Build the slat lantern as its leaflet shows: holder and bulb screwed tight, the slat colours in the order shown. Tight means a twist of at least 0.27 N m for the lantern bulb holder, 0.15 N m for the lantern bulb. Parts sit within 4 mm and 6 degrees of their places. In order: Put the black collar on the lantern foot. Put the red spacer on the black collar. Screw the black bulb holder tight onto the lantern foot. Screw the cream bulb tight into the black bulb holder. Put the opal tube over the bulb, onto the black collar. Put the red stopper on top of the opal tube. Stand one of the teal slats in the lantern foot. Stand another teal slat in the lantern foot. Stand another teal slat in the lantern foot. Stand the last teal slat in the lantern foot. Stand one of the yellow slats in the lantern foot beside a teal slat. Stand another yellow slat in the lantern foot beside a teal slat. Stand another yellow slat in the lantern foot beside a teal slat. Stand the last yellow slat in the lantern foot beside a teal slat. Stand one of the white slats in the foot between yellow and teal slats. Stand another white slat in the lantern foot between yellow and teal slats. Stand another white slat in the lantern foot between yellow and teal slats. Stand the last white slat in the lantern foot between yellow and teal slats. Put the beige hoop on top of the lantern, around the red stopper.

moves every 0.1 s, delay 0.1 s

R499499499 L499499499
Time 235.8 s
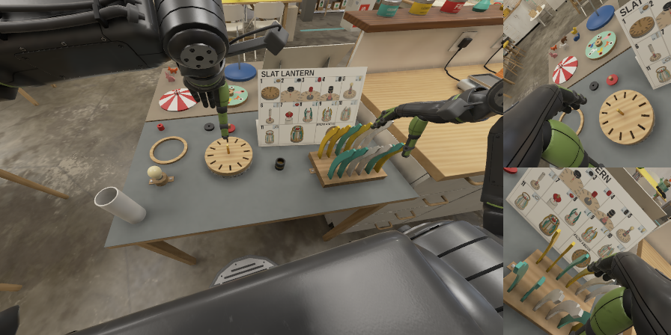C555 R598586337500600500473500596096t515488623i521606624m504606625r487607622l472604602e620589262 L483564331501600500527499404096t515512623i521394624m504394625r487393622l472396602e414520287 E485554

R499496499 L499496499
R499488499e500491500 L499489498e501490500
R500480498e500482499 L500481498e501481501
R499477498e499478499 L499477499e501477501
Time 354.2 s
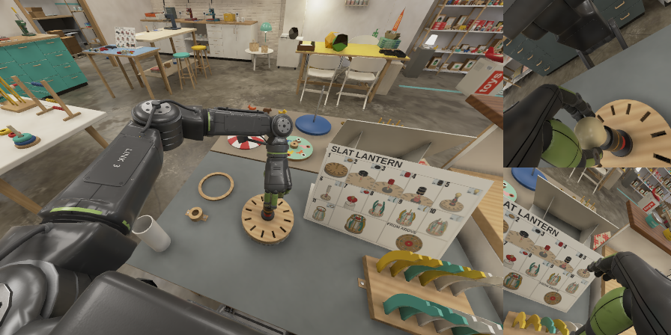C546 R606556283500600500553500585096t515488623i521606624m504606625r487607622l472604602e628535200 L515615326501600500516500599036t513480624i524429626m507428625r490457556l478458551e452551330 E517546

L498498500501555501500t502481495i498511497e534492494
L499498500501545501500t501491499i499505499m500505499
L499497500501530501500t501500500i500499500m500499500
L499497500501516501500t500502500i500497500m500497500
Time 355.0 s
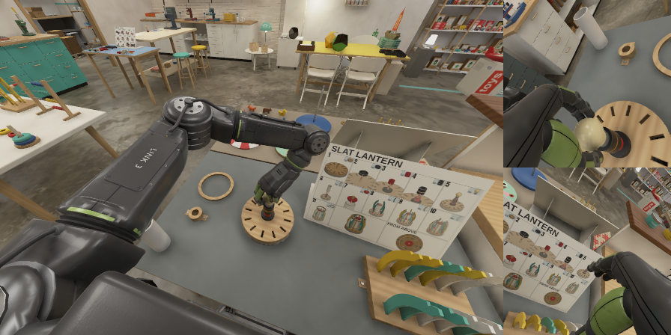C546 R606555283500600500553500585096t515488623i521606624m504606625r487607622l472604602e628535200 L515614326500600500588500548046t512485624i524424626m507424626r490457556l478458551e467548327 E517546

Lt502499500r500501503l501502506
Lr500500502l500501503
L498500498r500500502l500500503
Lr500500502l500500502
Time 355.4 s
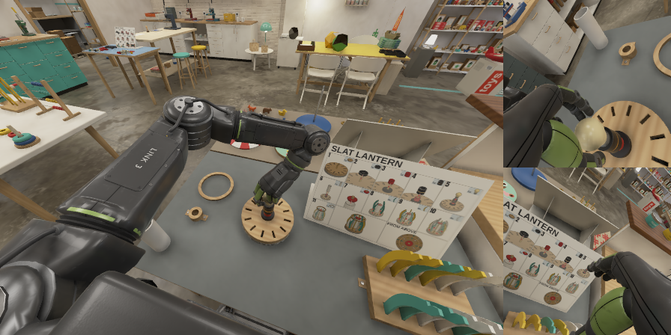C546 R606555283500600500553500585096t515488623i521606624m504606625r487607622l472604602e628535200 L515614326500600500587500548051t515486624i524420626m507420626r490459561l479461557e468548327 E517546

Lr500500502
Lr500500502
Lr500500502l501500501
L499499499500497499500
L500499500500487499500r500501501
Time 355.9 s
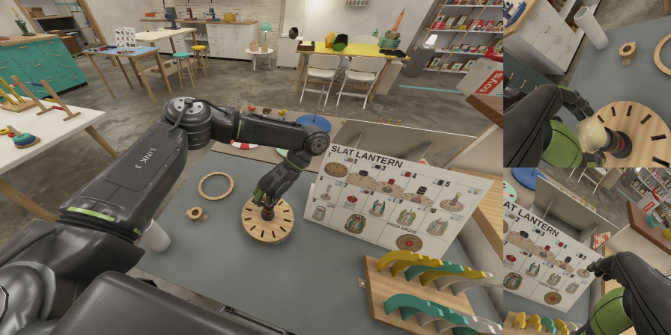C546 R606555283500600500553500585096t515488623i521606624m504606625r487607622l472604602e628535200 L515615326500600500587500549051t515486624i524421626m507420626r490459564l478461559e467548327 E517546

L500499500499474499500r500501501e492503502
L499500500499460499500
L499499500500450500500e475507505
L499500499499446500500e467503504
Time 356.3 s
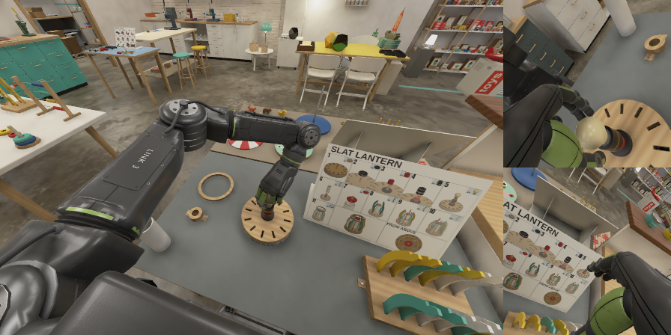C546 R606556283500600500553500585096t515488623i521606624m504606625r487607622l472604602e628535200 L515616326500600500556500583051t515486624i524421626m507420626r490460566l479461559e460551329 E517546

L499499499500446499500
L499499499500446499500
L500497499500446498500e452499498
L499499500499446498500
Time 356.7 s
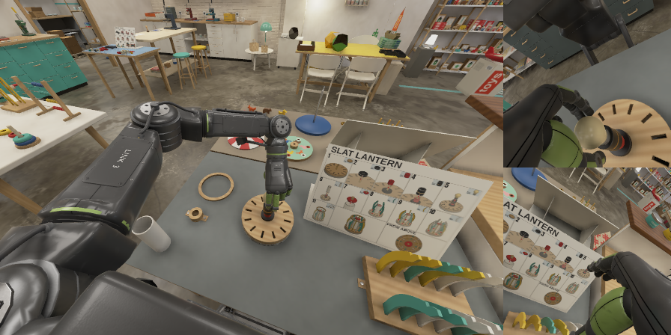C546 R606556283500600500553500585096t515488623i521606624m504606625r487607622l472604602e629535200 L515616325499600500488500599051t515486624i524421626m507420626r490460566l479461559e447552330 E517546

L499499500499446499500e456489492
L499499500500446499500
L499498500500450498500
L499497499500460498500e482475491
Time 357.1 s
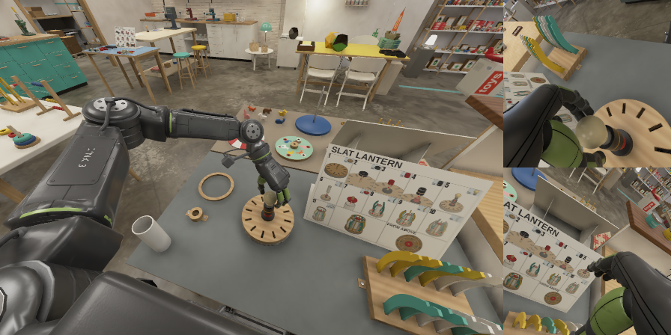C546 R606556283500600500553500585096t515488623i521606624m504606625r487607622l472604602e629536200 L516616326499600500420499559051t515486624i524421626m507420626r490460566l479461559e428547327 E517546

L499498499500468499500
L500498499500472499500e506461493
L500499499500474499500
L499498499500479500500
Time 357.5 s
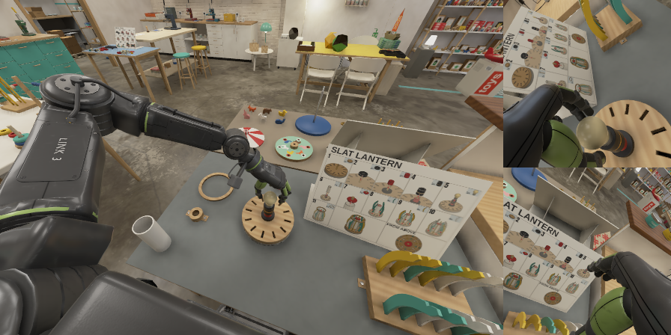C546 R606556283500600500553500585096t515488623i521606624m504606625r487607622l472604602e629536200 L516616326500600500401500511051t515486624i524421626m507420626r490460566l479461559e424534323 E517546

L498498498499483500500e515474494
L498499498499484500500e502496499
L498500498499483500500
L499500500500483500500
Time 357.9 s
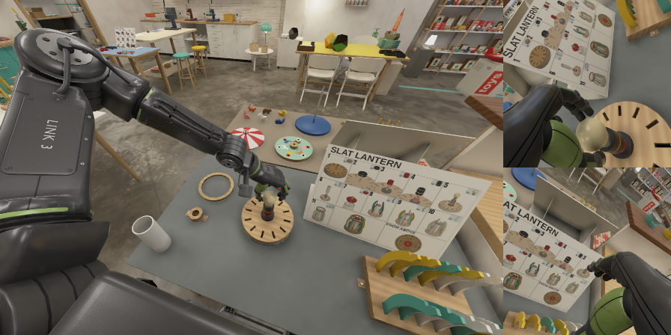C546 R606557283500600500553500585096t515488623i521606624m504606625r487607622l472604602e629536200 L516616326500600499402500482051t515486624i524421626m507420626r490460566l479461559e429523321 E517546

L499499501500483500500
L499499499500475500500
L499500499500462500500e508519508
L499500499500453500500
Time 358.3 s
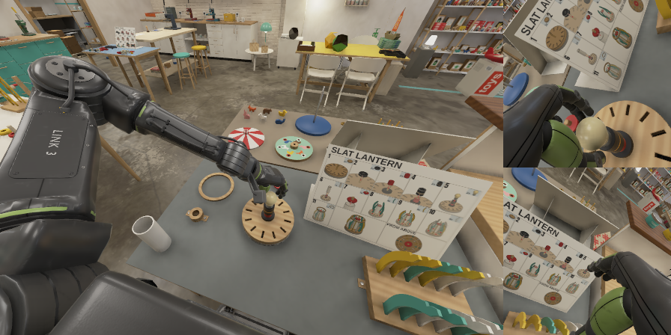C546 R606557283500600500553500585096t515488623i521606624m504606625r487607622l472604602e629536200 L516616326500600499411500454051t515486624i524421626m507420626r490460566l479461559e426532323 E517546

L500499499500449500500e538509511
L499499500500446500500
L499499500500445501500e554506507
L498500499500446501500
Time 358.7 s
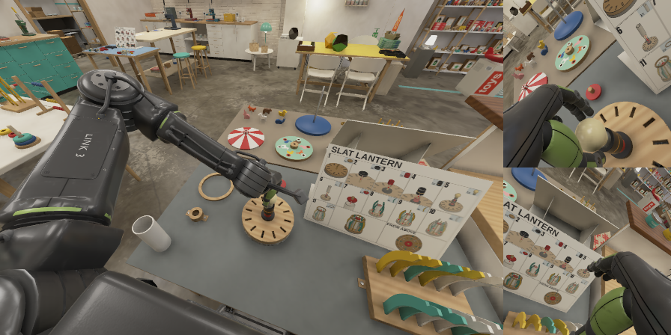C546 R606556283500600500553500585096t515488623i521606624m504606625r487607622l472604602e629535200 L516615327501600499476500403051t515486624i524421626m507420626r490460566l479461559e445537328 E517546

L498500498500446501500e548510501
L498500498499451501500t500495500i500505500m499505500
L499499498499461501500
L498500498500474500500t500495500i500506500m500505500
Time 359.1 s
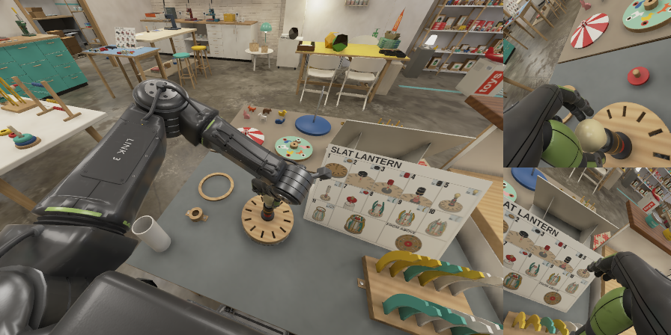C546 R606556283500600500553500585096t515488623i521606624m504606625r487607622l472604602e628535200 L515615327501600500542500409049t515485624i524421626m507421626r490460566l479461559e458541328 E517546

L498499498500489500500t500501500i500506500m500505500
Li500506500m500505500
Li499506500m500506500
L499500499500500500500t501496499i499503499m500502499
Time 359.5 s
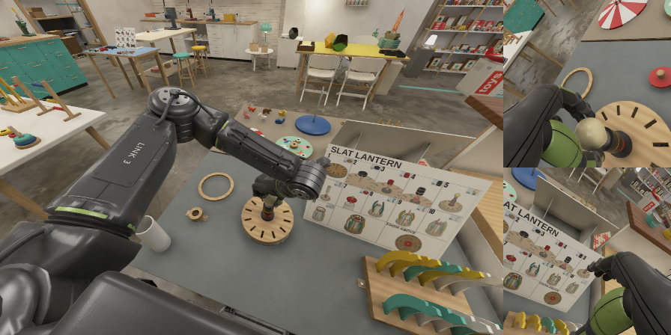C546 R606556283500600500553500585096t515488623i521606624m504606625r487607622l472604602e629535200 L515615326501600500562500422041t515484625i524428626m506428626r490460566l479461559e462543328 E517546

Lt501486498i499506498m500505498r500499498l500500499
Lt502478495i499510497m500508496r500500497l500500497
L500499499500505500500t502477495i499512497m500511496
L500499499500516500500t502477495i498513497m499512496r500500497e494493500
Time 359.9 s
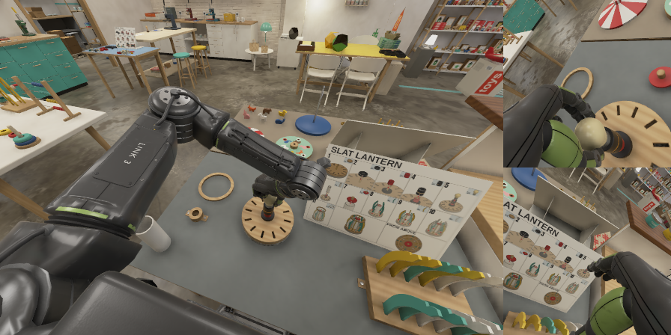C546 R606556283500600500553500585096t515488623i521606624m504606625r487607622l472604602e629536200 L515616326500600500562500421036t515481624i524430625m506429625r490460564l479461557e462543328 E517546

L500499499500530500500t501478495r500500497l501499498
L500499499500544500500l501499498
L499499499500552500500r500500497l501499498e461486500
L499499499500554500500i499513497l500500498
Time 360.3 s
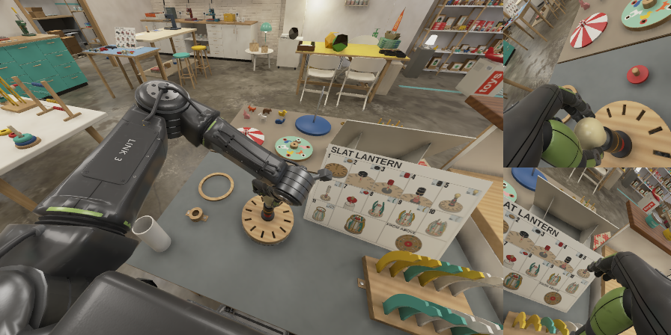C546 R606556283500600500553500585096t515488623i521606624m504606625r487607622l472604602e629535200 L516616326500600500525500403036t515480624i523430625m505429625r490460561l479460555e455540328 E517546

L499499499500554500500e450492495
L499499499500555500500r500499498l500500498
L499498499500553500500e455493490
L499499499500549499500
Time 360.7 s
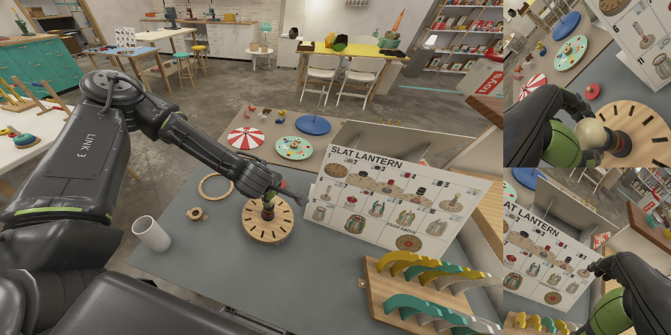C546 R606556283500600500553500585096t515488623i521606624m504606625r487607622l472604602e629535200 L516616326499600500446499416036t515481624i524430625m505430625r491460559l479460553e435536326 E517546

L499499499499545499500r499499498l500499499e483481490
L499498499500533499500
L500497500500521499500
L500497499500516499500e514475494
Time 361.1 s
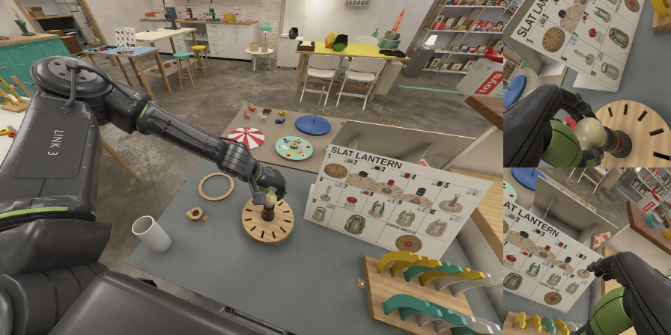C546 R606557283500600500553500585096t515488623i521606624m504606625r487607622l472604602e629536200 L516616325499600500406499465036t515481624i524430625m505430625r490458556l479459552e426530322 E517546

L500497500500515500500r500498499l500499499e519473494
L500497501501515500500
L500497501501514499500
L500497501501515499500
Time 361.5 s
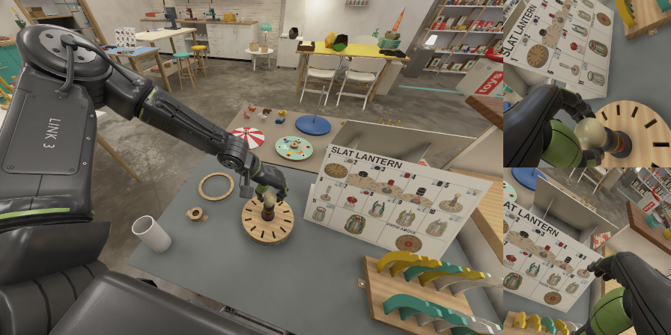C546 R606556283500600500553500585096t515488623i521606624m504606625r487607622l472604602e629536200 L516617325499600500400499491036t516481624i524431625m505431625r490457555l478458551e432521321 E517546

L500498500500522500500e473552511
L499498500500529500500t499476495m501509497e478563511
L499498500500532500500e488556508
L499498500500538500500
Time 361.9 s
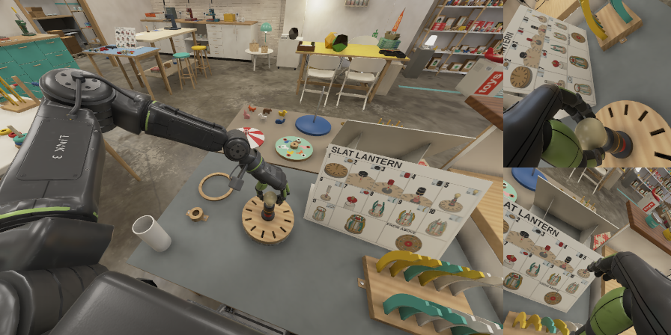C546 R606556283500600500553500585096t515488623i521606624m504606625r487607622l472604602e629536200 L517616325500600500402500520036t516482624i524431625m506431625r490457555l478458551e425538324 E517546

L499499500500547501500
L499499500500553501500
L499499500500555500500t498477495e543513509
L499499499500555500500
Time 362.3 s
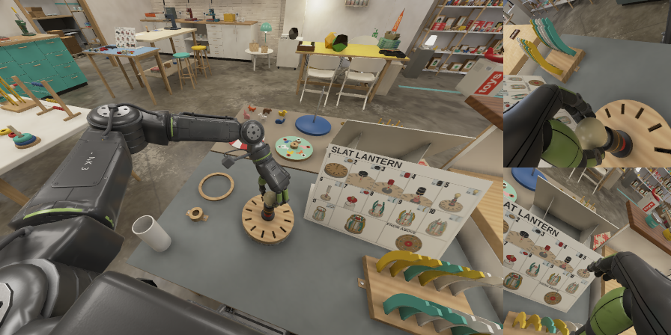C546 R606556283500600500553500585096t515488623i521606624m504606625r487607622l472604602e629535200 L516616325500600500443500582036t516481624i525430625m507430625r490457555l478458550e437553329 E517546

L499499499501556501500e551503504
L499499500501556501500e552496501
L499498500501556501500
L499498500501555501500e543494496
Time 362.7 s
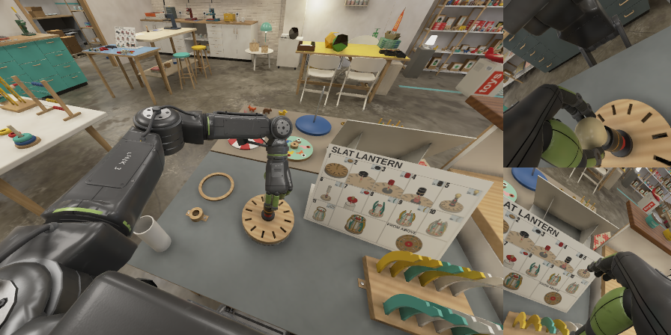C546 R606556283500600500553500585096t515488623i521606624m504606625r487607622l472604602e629536200 L516616325501600500512500599036t516481624i525430625m507430625r490457555l478458550e452554330 E517546

L499499499501555502500
L499498499501548501500t499489498i499507499m500506499e526493495
L499498499501533501500t501500500i500501500m500501500
L499498499501519501500t500503500i500498500m500498500
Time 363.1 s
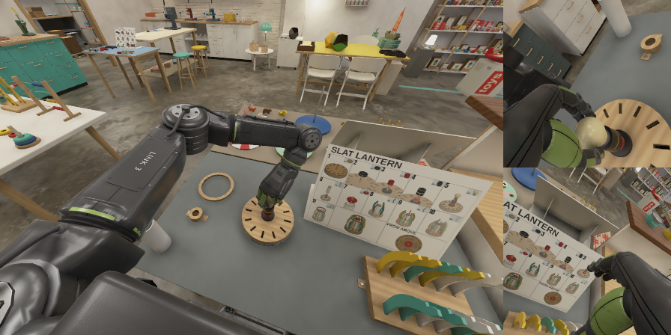C546 R606557283500600500553500585096t515488623i521606624m504606625r487607622l472604602e629536200 L515617325501600499578500562036t515480624i525429626m507429625r490457555l478458550e466551328 E517546

Lt499504500i500496500m500496500
Lt499507499i499492499m500492499r500501502l500501501
Lt499505499i499492499m500492499r500504504l501503503
Lt499502500i499495500m499496500r500501505l500502504
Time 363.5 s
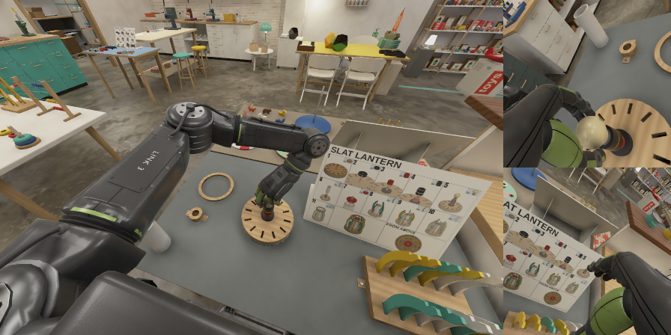C546 R606557283500600500553500585096t515488623i521606624m504606625r487607622l472604602e629536200 L515616325500600500587500549045t516485624i525424626m507424626r490457556l478458551e468550328 E517546

Lt500499500i499499500r500501503l501502506
Lr500500506
L497499500t500499500i500501500l501500504
Li500501500r500501505l500500502
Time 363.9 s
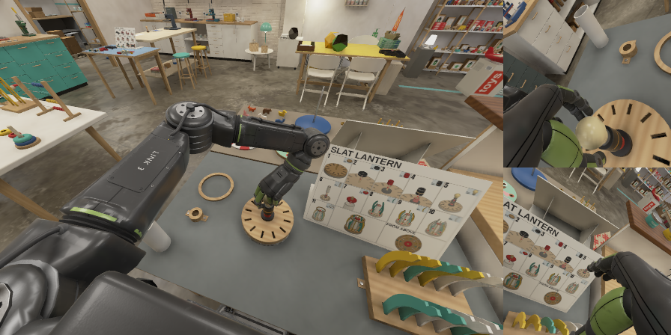C546 R606557283500600500553500585096t515488623i521606624m504606625r487607622l472604602e629535200 L515616325500600500587500549051t515486624i523420625m506420626r490459563l479461557e467550328 E517546

Lr500500502l500500502
hold
hold
L499499500500489500500
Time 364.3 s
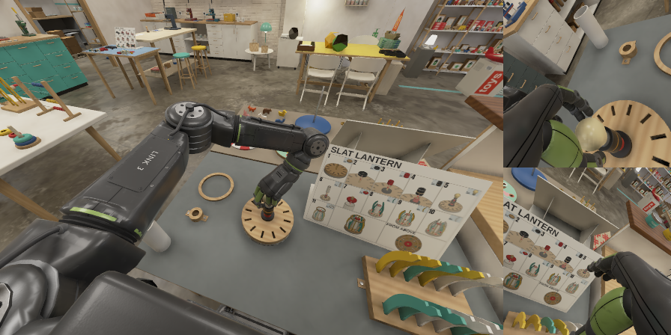C546 R606557283500600500553500585096t515488623i521606624m504606625r487607622l472604602e629535200 L515616326500600500587500549051t515486624i524421625m506420626r490460566l478461559e467550328 E517546

L499499500500476499500e493504502
L499500500500462499500
L499499500500452499500e476504504
L499499500499447499500
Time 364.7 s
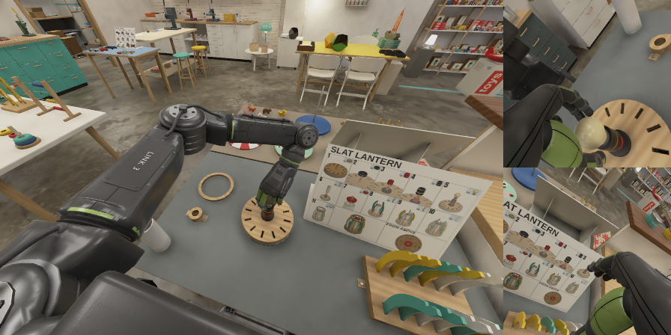C546 R606556283500600500553500585096t515488623i521606624m504606625r487607622l472604602e628535200 L515616326500600500559500581051t515486624i524421625m506420626r490460566l478461560e463552329 E517546

Re500501501 L499499500500446499500e462503503
L499500499500446499500
L500498499500446499500e453498498
L500498499499446499500
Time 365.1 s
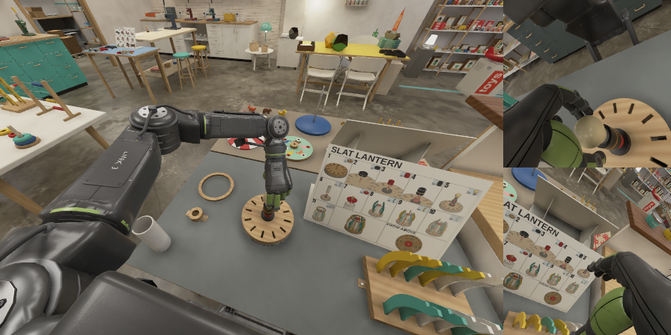C546 R606556283500600500553500585096t515488623i521606624m504606625r487607622l472604602e629535200 L515616326499600501483499598051t515486624i524421625m506420626r490460566l478461560e448553330 E517546

L499498500500446498500e452492492
L499499500500447498500
L499499500500449498500e467482490
L499498499500458498500e479474491
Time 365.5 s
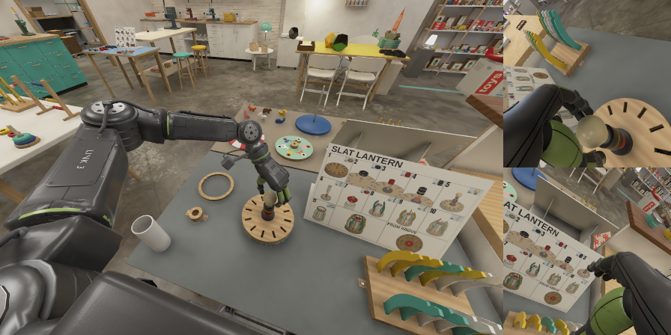C546 R606556283500600500553500585096t515488623i521606624m504606625r487607622l472604602e629535200 L516616326499600500417499556051t515486624i524421625m506420626r490460566l478461560e429549327 E517546

L499498499500468499500e491469493
L499499499500472499500
L500498499500473499500
L499499498500475500500e508471495
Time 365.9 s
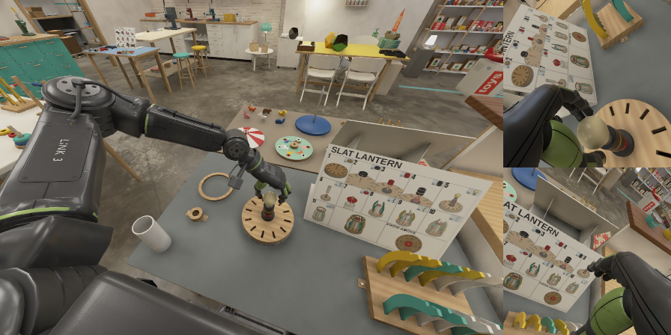C546 R606556283500600500553500585096t515488623i521606624m504606625r487607622l472604602e629536200 L516616326500600500400500509051t515486624i524421625m506420626r490460566l478461560e423538324 E517546

L498499498499477500500e503490498
L498499498499478500500e494510501
L499500499500478500500e490522503
L499500499500475500500e492531504
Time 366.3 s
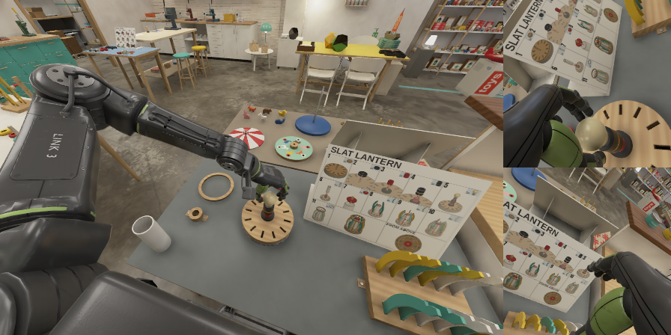C546 R606557283500600500553500585096t515488623i521606624m504606625r487607622l472604602e629536200 L516616326499600499403499475051t515486624i524421625m506420626r490460566l478461560e424533323 E517546

L498500499500464500500e499536507
L498499500500453500500
L500499501501448500500
L500500500501446500500e548511512
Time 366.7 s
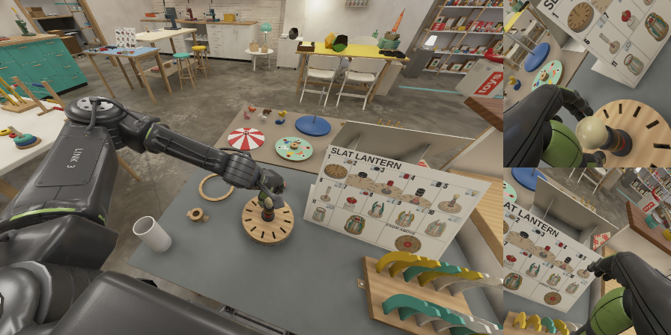C546 R606557283500600500553500585096t515488623i521606624m504606625r487607622l472604602e629536200 L516617326500600499433499426051t515486624i524421625m506420626r490460566l478461560e425547326 E517546

L500499499501445500500
L499499499500445501500e554508507
L498499498499446501500e554496502
L498500498500448501500t500495500i500505500m500505500e553480497
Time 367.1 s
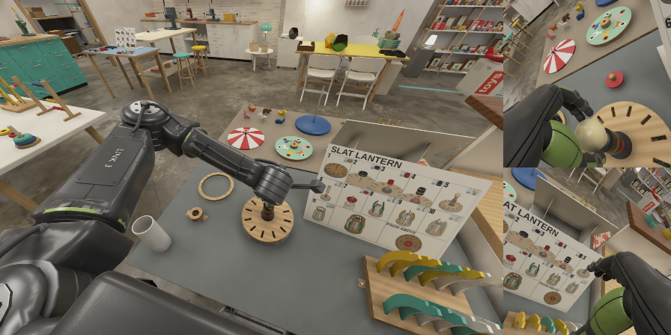C546 R606556283500600500553500585096t515488623i521606624m504606625r487607622l472604602e629536200 L516616327501600499509499400051t515486624i524421625m506420626r490460566l478461560e445551330 E517546

L498499499501457501500e539483496
L499498499500468501500i500505500m500505500
L498499499499483501500t500501500i500505500m500505500
Li500505500m500505500
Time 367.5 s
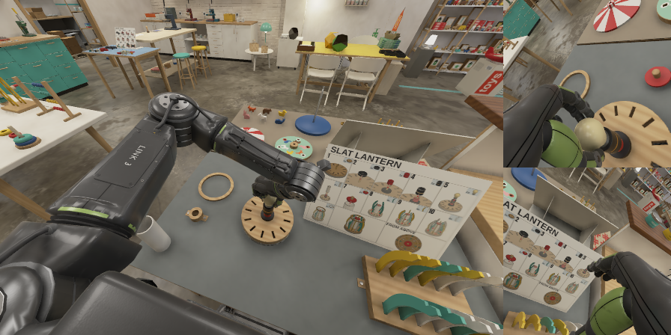C546 R606557283500600500553500585096t515488623i521606624m504606625r487607622l472604602e628536200 L515616326500600500561500421042t515483624i524426625m506426626r490460566l478461560e460546329 E517546

Li500505500m500506500
L499499499500500500500i500505500m500501500
Lt501491499i500503499m500503498l500500499
Lt501482497i499506498m500507497r500500497l501500497
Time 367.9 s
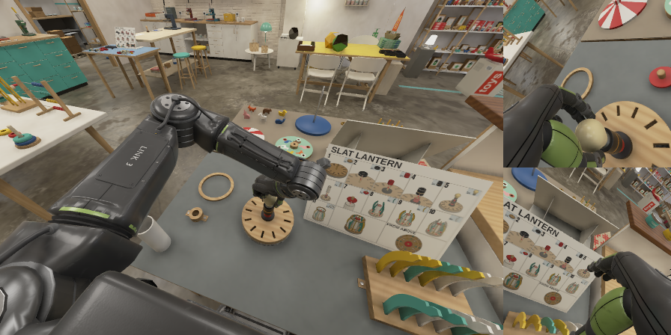C546 R606556283500600500553500585096t515488623i521606624m504606625r487607622l472604602e629535200 L515616326500600500562500422040t515485624i524430626m506429626r490460566l478461560e462547328 E517546

L499499498500502500500m500508497
L499499499500512500500i499507498r500500497
L499499499500524500500t501484497i499509498m500510497r500500497l501499497
L499499499500538500500i499510498e477486501
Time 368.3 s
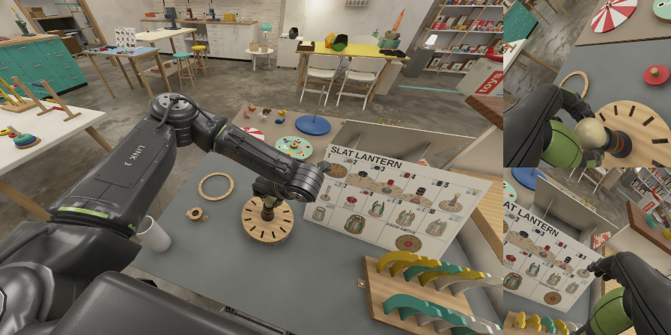C546 R606556283500600500553500585096t515488623i521606624m504606625r487607622l472604602e629536200 L515616326500600500552500415037t515481624i524430625m506429625r490460563l479461557e460546329 E517546

L500499499500549500500t500483497r500500497
L500499499500554500500t500482497m500510497r500500497l500500498e457488499
L499499499500555499500t501479496i499511498m500511497l500500498
L499499499500555499500t501478495m500512496r500499497l500500498e449492492
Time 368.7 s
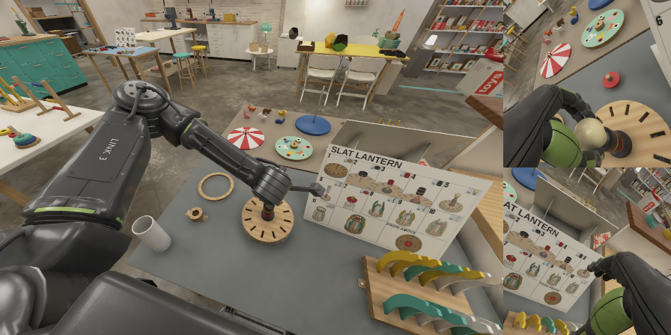C546 R606556283500600500553500585096t515488623i521606624m504606625r487607622l472604602e629536200 L516617326500600500482500402037t515482624i524430625m506430625r490460559l479460553e447541329 E517546

L499499499500554500500l500499498
L499499499500551500500t501478495i498511497m499512496
L499499499500547499500r499499499e476486490
L499499499500538499500
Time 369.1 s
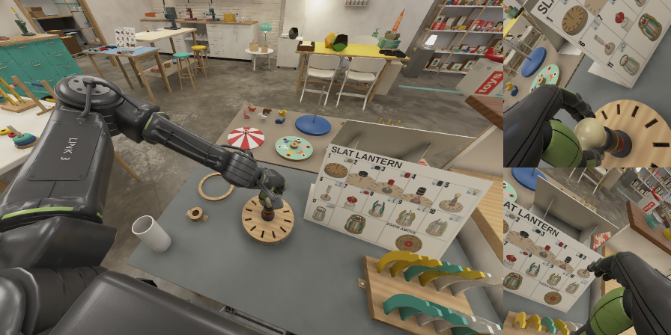C546 R606556283500600500553500585096t515488623i521606624m504606625r487607622l472604602e629536200 L516617326499600500418499443036t515481624i524430625m506430625r490459557l479459551e427538325 E517546

L499498500500527499500e504475494
L499498500499520499500r500498499l500499500
L499498501500518500500e513477495
L499498502501518500500e506493499
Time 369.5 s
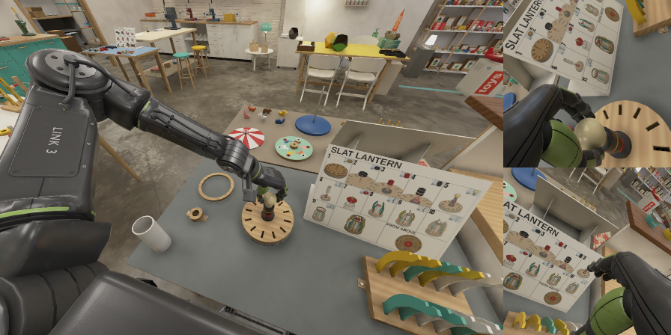C546 R606557283500600500553500585096t515488623i521606624m504606625r487607622l472604602e629536200 L516617325500600499402500481036t516481624i523430625m506430625r490457556l478458551e427528322 E517546

L500498502501518500500
L500498501500522500500e484536507
L499498501500527500500t498477495m500510497
L498498501500530500500
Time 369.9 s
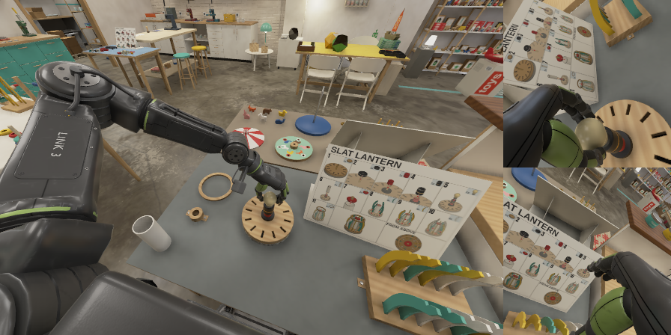C546 R606556283500600500553500585096t515488623i521606624m504606625r487607622l472604602e629535201 L516617326499600500401499512036t518482624i523431625m506431625r490457556l478458551e426532324 E517546

L499499501500533500500
L499499501500542500500t496478495i499512497e518527509
L499499500500548500500
L499499500500540500500
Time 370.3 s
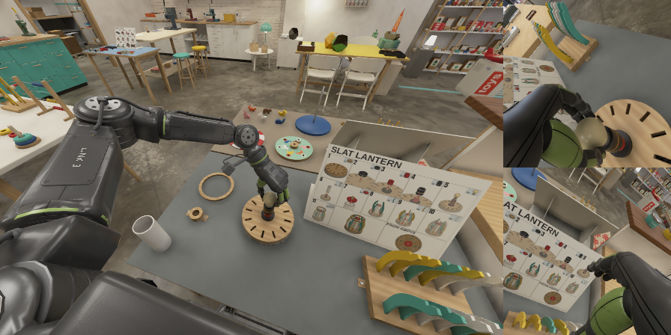C546 R606556283500600500553500585096t515488623i521606624m504606625r487607622l472604602e629536201 L516617326500600500422500563036t517481624i524430625m506430625r490457556l478458551e427547327 E517546

L499499501500529500500e524505505
L499498501501525501500
L499498501501524501500
L500499501500523501500
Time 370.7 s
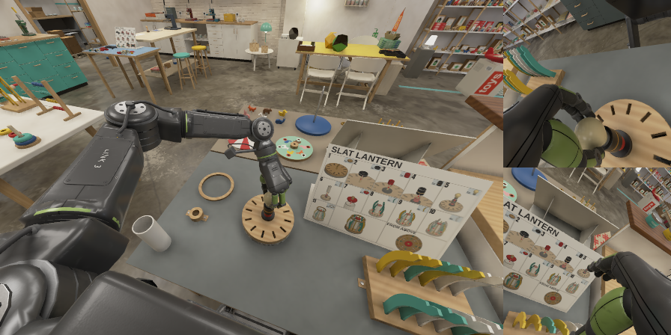C546 R606556283500600500553500585096t515488623i521606624m504606625r487607622l472604602e629536200 L516617325500600500458500591036t516481624i524430625m506430626r490457556l478458551e438550329 E517546

L500499501500523500500
L499498500501524500500
L500498500501524501500e522498500
L500499500501523501500
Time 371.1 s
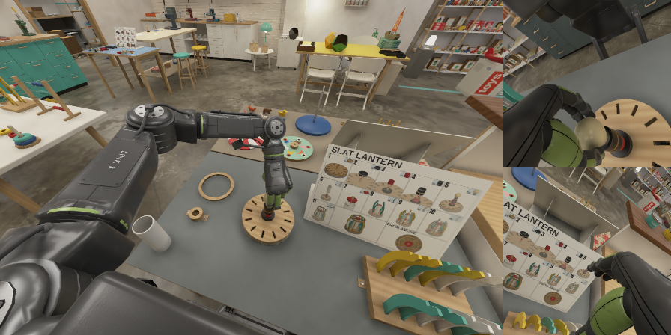C546 R606556283500600500553500585096t515488623i521606624m504606625r487607622l472604602e629535200 L516617325501600499491501600036t516481624i524430625m506430626r490457556l478458551e446553330 E517546

L500498500501523501500
L500498500501524501500
L500499500501524501500e520497498
L500498500501523500500
